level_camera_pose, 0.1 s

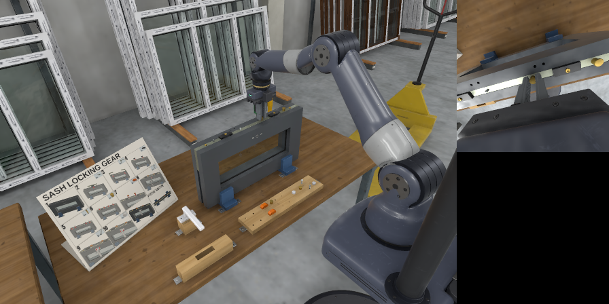R 99 578 1070, 0 100 -1, 80 0 60, 13. Base. Camera 1629, -3 57 82, 100 6 0
R525645518500600499580500560013 B500500500

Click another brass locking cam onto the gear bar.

R525647517500600500580500560000
